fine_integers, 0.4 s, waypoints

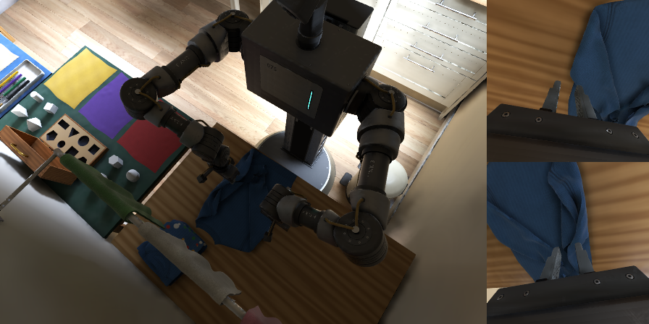R 415 -64 885, 1 11 -99, -1 -99 -11, 28. L 437 177 870, 0 0 -100, -1 -100 0, 28. Base. Camera 618 267 1949, -25 -28 -93, -60 79 -8
41486,-6354,88495,-30314,174,-124,2782,43655,17651,86957,-31407,121,3,2811,0,0,0

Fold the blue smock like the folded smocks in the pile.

31651,6142,85764,-30496,132,880,2782,50633,16426,83861,-31414,109,-58,2811,1,0,1
